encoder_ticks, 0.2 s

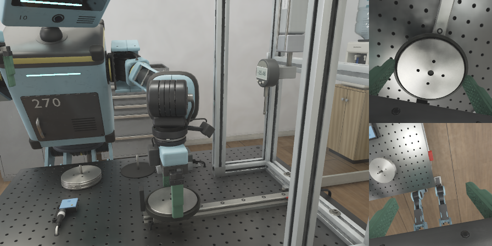R joints 146 29 -87 102 -62 100 -103, 430 -100 1130, 0 0 -100, 0 -100 0, 110. L joints 106 24 -55 45 60 -101 -75, 678 312 909, 0 0 -100, 100 0 0, 110. Torso joints 391. Camera 1193 234 1225, -94 20 -29, 21 98 -2
3714,2375,1058,3210,1344,3190,873,110,3248,2317,1418,2557,2736,893,1191,110,391

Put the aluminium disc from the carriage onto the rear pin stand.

3714,2375,1058,3208,1344,3191,871,110,3244,2317,1417,2557,2734,898,1192,110,391
